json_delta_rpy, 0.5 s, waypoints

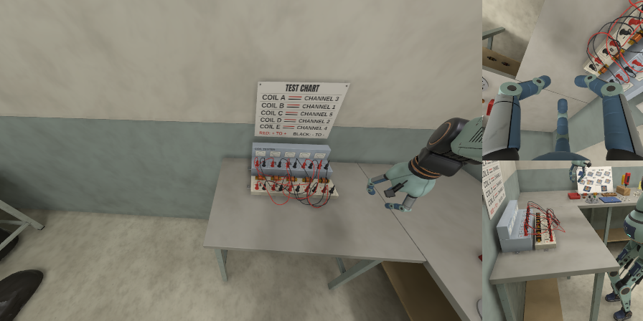R 395 -222 270, 21 -8 -97, 98 5 21, 44, tips 0 -30 147, 26 15 147, -26 15 147. Base. Camera 56 215 691, 75 5 -66, 6 -100 0

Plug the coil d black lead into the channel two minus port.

{"done": true}
